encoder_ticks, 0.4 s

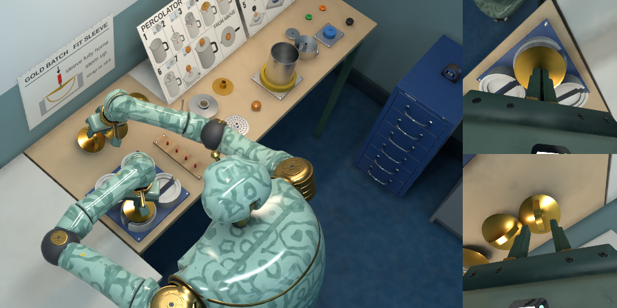R joints 77 10 -49 62 74 -101 87, 702 -92 869, 37 13 -92, 28 93 25, 36. L joints 100 15 -92 107 120 -107 76, 427 5 879, 1 0 -100, 76 65 0, 2. Torso joints 237. Base. Camera -170 637 2559, 26 -48 -84, -76 -64 13
2923,2158,1492,2759,2885,897,3041,36,3181,2219,1002,3264,3416,830,2916,2,237,0,0,2048

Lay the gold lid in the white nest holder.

2914,2139,1484,2706,2847,958,2996,36,3149,2219,991,3259,3373,846,2904,0,237,0,0,2048
